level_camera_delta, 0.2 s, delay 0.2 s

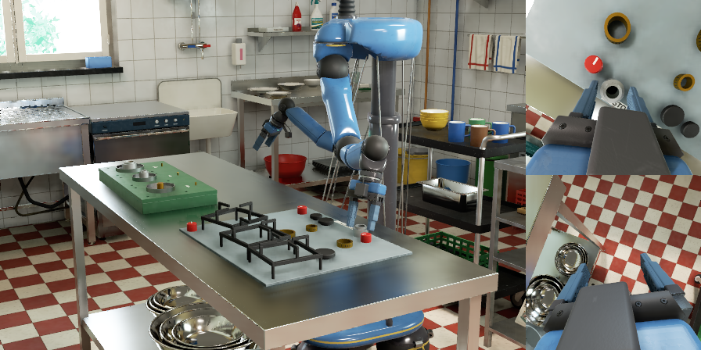R -9 615 3247, -48 82 30, 52 0 85, 94. L 271 611 1992, -21 94 -28, -81 0 59, 55. Base. Camera 650, 0 23 97, 100 1 0

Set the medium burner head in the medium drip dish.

R500500500 L500510499500500500500 B500500500
